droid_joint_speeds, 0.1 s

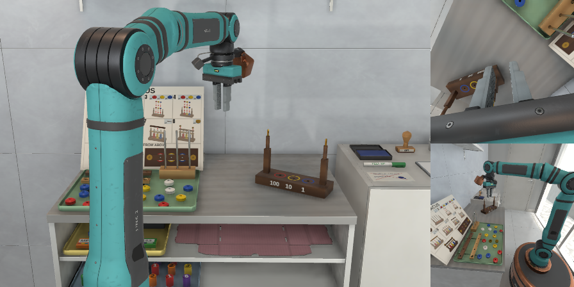R joints 5 0 93 0 87 20, 656 -48 268, -1 -1 -100, 41 91 -1, 22. Camera -658 -412 599, 91 27 -31, 28 -96 0

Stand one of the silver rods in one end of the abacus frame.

[-0.34, 0.19, -0.13, 0.03, -0.05, 0.63, 0.80]
